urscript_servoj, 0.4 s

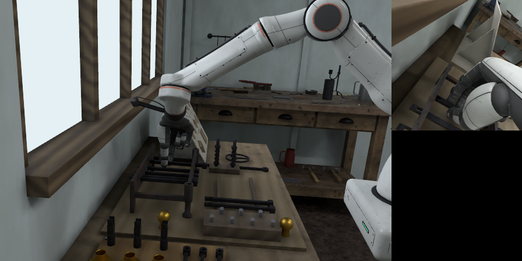R joints 4 41 84 -63 64 92, 735 -172 86, 8 1 -100, 9 -100 -1, 5, tips 21 53 177, 34 79 178, 8 79 178, -15 61 79, -31 59 72. Torso joints 511. Base. Camera 476 891 481, 15 -96 -26, -98 -16 5
servoj([0.0715, 0.7090, 1.4577, -1.0935, 1.1146, 1.6032])
rq_move(247)
set_thumb([0.021, 0.053, 0.177])
set_index([0.034, 0.079, 0.178])
set_middle([0.008, 0.079, 0.178])
set_ring([-0.015, 0.061, 0.079])
set_little([-0.031, 0.059, 0.072])
set_torso([0.511])
set_base([0.000, 0.000, 0.0000])

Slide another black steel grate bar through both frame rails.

servoj([0.0659, 0.7618, 1.3650, -1.0856, 1.1521, 1.5603])
rq_move(255)
set_thumb([0.023, 0.074, 0.169])
set_index([0.032, 0.069, 0.174])
set_middle([0.009, 0.071, 0.173])
set_ring([-0.015, 0.062, 0.079])
